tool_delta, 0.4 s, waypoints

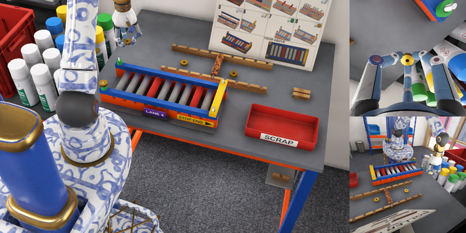R -193 984 1258, 0 100 0, -99 0 15, 24, tips 0 -20 146, 16 10 146, -18 10 146. Base. Camera 1077, -1 75 66, 100 1 0

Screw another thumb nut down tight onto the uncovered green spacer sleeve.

R553504478500501420485t500508497i490492495m511494495 B500500500
